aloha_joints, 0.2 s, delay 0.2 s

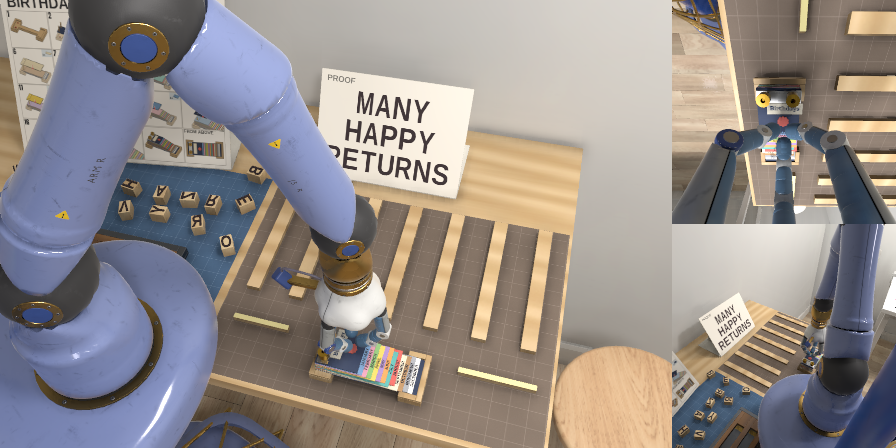R joints 44 27 1 135 -2 18 -31, 294 -217 74, 0 0 -100, 98 -17 -1, 7, tips 0 -13 146, 9 5 145, -9 5 145. Torso joints 579. Base. Camera -47 -514 896, 46 42 -78, 60 -80 -7
[0.766, 0.475, 0.019, 2.355, -0.030, 0.318, -0.547, 0.05, 0.000, -0.013, 0.146, 0.009, 0.005, 0.145, -0.009, 0.005, 0.145, 0.579, 0.000, 0.000, 0.000]

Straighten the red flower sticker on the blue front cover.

[0.764, 0.483, 0.018, 2.356, -0.028, 0.309, -0.544, 0.09, 0.000, -0.014, 0.147, 0.013, 0.007, 0.147, -0.012, 0.007, 0.147, 0.579, 0.000, 0.000, 0.000]
